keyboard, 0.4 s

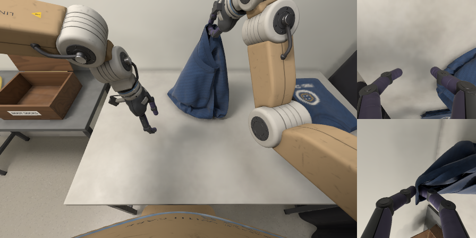R 108 203 540, -17 58 80, 0 81 -58, 0, tips 0 -7 147, 0 9 148. L -83 414 306, 26 96 8, 0 -9 100, 50, tips 0 34 146, 0 -33 146. Base. Head 0 53. Camera 565, 0 80 60, 100 0 0

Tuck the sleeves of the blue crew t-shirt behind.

R> d1 r39 s8 i4 j1
